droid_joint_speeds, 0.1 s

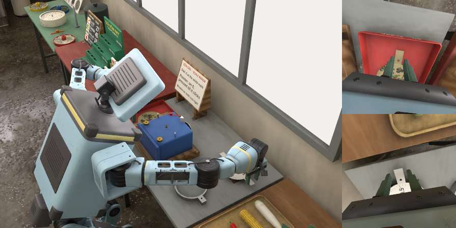R joints 119 36 -101 50 -83 79 -76, 662 -375 49, 0 1 -100, -100 0 0, 42. L joints 122 74 -103 132 -98 80 53, 376 322 58, 0 0 -100, 9 100 0, 24. Torso joints 354. Base. Camera -245 -1228 1397, 38 68 -62, 86 -50 -2

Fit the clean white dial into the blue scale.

[0.00, -0.06, -0.20, -0.09, 0.15, -0.14, -0.01, 0.62, 0.29, -0.14, 0.03, -0.07, 0.25, 0.18, -1.67, 0.78, -0.002, 0.000, 0.000, 0.00]
